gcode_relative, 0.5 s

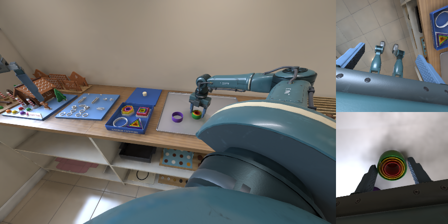R 326 -563 31, -1 0 -100, -99 -13 1, 66. L 511 57 323, 0 0 -100, 0 -100 0, 110. Base. Head -46 40. Camera 89 -61 482, 53 -55 -64, -72 -70 0

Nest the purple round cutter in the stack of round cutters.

T1 G91 G1 X23.2 Y32.1 Z29.1 A0.0 B0.0 C3.5 S66.0
